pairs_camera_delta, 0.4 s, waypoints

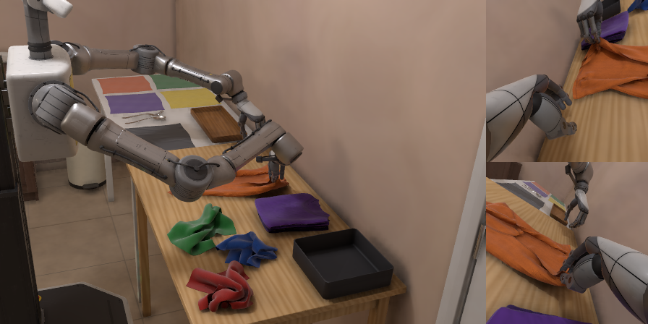R 106 55 1914, -5 79 62, -5 -62 78, 0, tips 18 46 132, 25 62 135, 6 62 135, -11 57 132. L 30 -91 2163, -3 90 44, -86 -25 44, 36, tips 14 -25 134, 25 -77 135, 6 -77 135, -11 -78 132. Base. Camera 1747, 4 -90 -44

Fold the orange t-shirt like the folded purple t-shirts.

R: position x=-31 y=-18 z=+33 rotation rx=+0.4 ry=-2.1 rz=-1.0 thumb thumb_x=+0 thumb_y=+9 thumb_z=-4 index index_x=-2 index_y=-9 index_z=-3 middle middle_x=+0 middle_y=-3 middle_z=-2 ring ring_x=+0 ring_y=+0 ring_z=+0 | L: position x=-43 y=-16 z=+30 rotation rx=-0.2 ry=-2.1 rz=-1.0 grip=-1 thumb thumb_x=+0 thumb_y=+0 thumb_z=+1 index index_x=+0 index_y=+0 index_z=+0 middle middle_x=+0 middle_y=+0 middle_z=+1 ring ring_x=+0 ring_y=+0 ring_z=+0 | base forward=+22 left=-15 turn_left=-2.3
